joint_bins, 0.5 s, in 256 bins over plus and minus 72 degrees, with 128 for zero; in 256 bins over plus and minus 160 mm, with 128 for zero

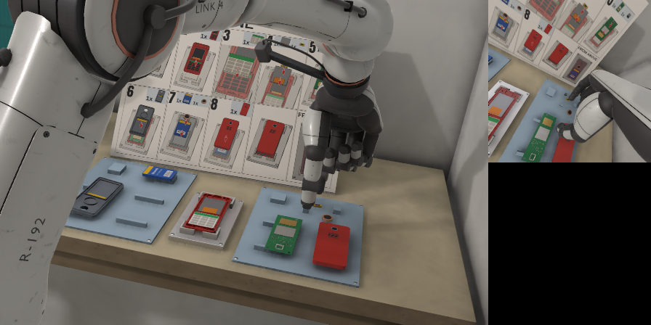R joints 28 22 82 -7 62 -40, 650 -258 57, -21 4 -98, 97 -15 -21, 45, tips 21 21 176, 21 112 176, 9 62 106, -14 57 94, -31 55 85. Torso joints 321. Base. Camera -205 -249 486, 90 11 -42, 17 -98 10

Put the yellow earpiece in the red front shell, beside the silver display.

129 127 131 137 118 124 45 129 138 111 130 111 112 128 128 128 128 128 128 128 128 128 128 128 128 128
